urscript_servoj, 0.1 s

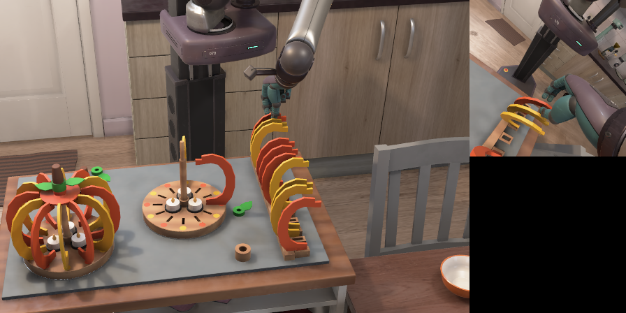R joints -48 70 -70 95 -129 -102 -31, 419 35 168, 0 0 -100, -99 12 0, 18, tips 15 30 124, 23 63 125, 7 63 125, -10 40 66, -22 39 59. Torso joints 821. Base. Camera 1829 -634 1076, -77 31 -56, 37 93 1
servoj([-0.8395, 1.2190, -1.2273, 1.6582, -2.2516, -1.7732, -0.5496])
rq_move(207)
set_thumb([0.015, 0.030, 0.124])
set_index([0.023, 0.063, 0.125])
set_middle([0.007, 0.063, 0.125])
set_ring([-0.010, 0.040, 0.066])
set_little([-0.022, 0.039, 0.059])
set_torso([0.821])
set_base([0.000, 0.000, 0.0000])

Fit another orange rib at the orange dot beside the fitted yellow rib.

servoj([-0.8401, 1.2194, -1.2267, 1.6593, -2.2509, -1.7716, -0.5497])
rq_move(209)
set_thumb([0.015, 0.032, 0.124])
set_index([0.023, 0.062, 0.125])
set_middle([0.006, 0.062, 0.125])
set_little([-0.021, 0.039, 0.059])
